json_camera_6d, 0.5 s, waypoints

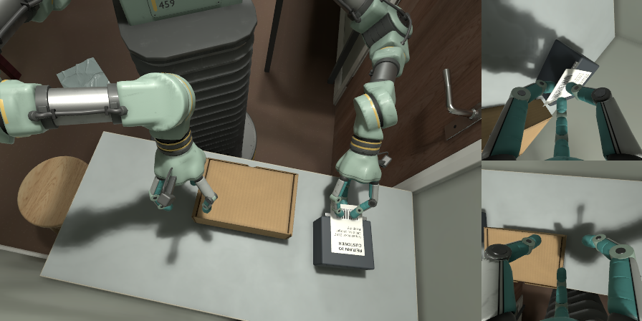R -107 76 581, 2 69 72, -82 -40 41, 73, tips 0 -45 146, 38 22 146, -38 22 147. L 252 116 661, -9 92 38, 84 28 -47, 21, tips 0 16 147, 17 -10 147, -17 -10 147. Base. Camera 1534, 4 -38 -92
{"right": {"position": [-0.107, 0.076, 0.581], "rotation": [-0.569, 0.605, -0.557, -0.822, -0.399, 0.407], "gripper": 0.073, "thumb": [0.000, -0.045, 0.146], "index": [0.038, 0.022, 0.146], "middle": [-0.038, 0.022, 0.147]}, "left": {"position": [0.252, 0.116, 0.661], "rotation": [0.538, -0.275, 0.797, 0.838, 0.279, -0.470], "gripper": 0.021, "thumb": [0.000, 0.016, 0.147], "index": [0.017, -0.010, 0.147], "middle": [-0.017, -0.010, 0.147]}, "base": [0.000, 0.000, 0.000]}

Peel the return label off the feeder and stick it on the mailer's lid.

{"right": {"position": [-0.106, 0.076, 0.582], "rotation": [-0.570, 0.603, -0.559, -0.822, -0.399, 0.408], "gripper": 0.073, "thumb": [0.000, -0.045, 0.146], "index": [0.039, 0.023, 0.146], "middle": [-0.038, 0.022, 0.147]}, "left": {"position": [0.253, 0.111, 0.662], "rotation": [0.537, -0.275, 0.797, 0.838, 0.280, -0.469], "gripper": 0.000, "thumb": [0.000, 0.004, 0.147], "index": [0.009, -0.006, 0.147], "middle": [-0.009, -0.006, 0.147]}, "base": [0.000, 0.000, 0.000]}
